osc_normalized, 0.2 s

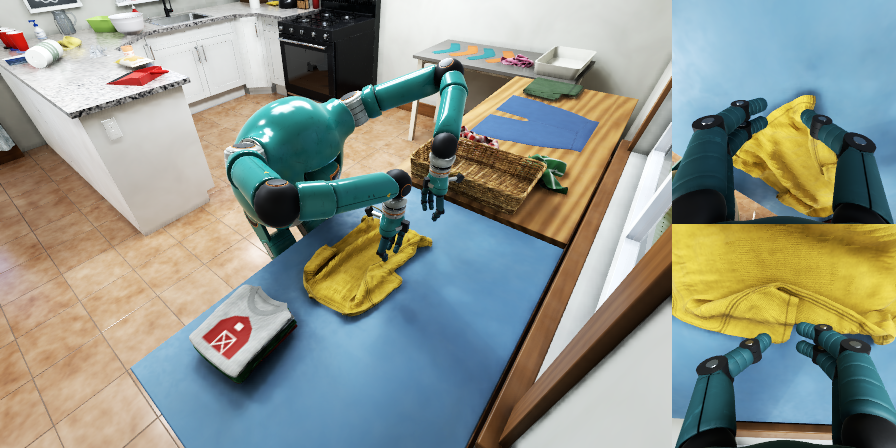R 474 -69 880, 0 -1 -100, -14 99 -1, 27, tips 0 -23 145, 12 21 146, -12 21 146. L 473 164 884, 0 1 -100, 79 -62 0, 36, tips 0 27 145, 12 -26 147, -12 -26 147. Base. Camera 822 -640 1574, -52 54 -66, 73 68 -3

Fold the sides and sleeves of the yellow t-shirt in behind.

[0.063, 0.000, -0.026, 0.000, 0.001, -0.215, 0.57, 0.000, 0.000, 0.000, 0.000, 0.000, 0.000, 0.000, 0.000, 0.000, 0.041, -0.059, -0.029, 0.001, 0.002, -0.074, 0.42, 0.000, 0.000, 0.000, 0.000, 0.000, 0.000, 0.000, 0.000, 0.000, 0.000, 0.000, 0.000]
